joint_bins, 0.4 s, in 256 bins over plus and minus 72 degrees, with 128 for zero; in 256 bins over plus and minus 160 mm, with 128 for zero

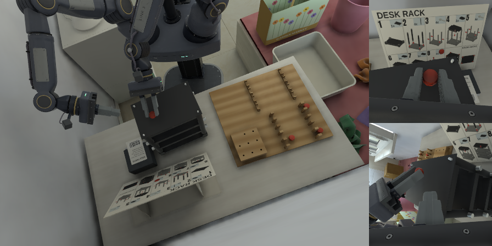R joints 10 37 -1 78 43 78 127, 542 -136 359, 0 88 -48, 47 -42 -77, 0. L joints -61 41 -27 105 -74 33 -76, 536 -11 336, 76 10 -64, 13 -99 0, 24. Torso joints 580. Base. Camera 853 252 1092, -34 -17 -93, -5 98 -17

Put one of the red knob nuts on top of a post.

128 128 128 128 128 128 128 1 131 133 129 121 128 118 119 0 128 128 128 128
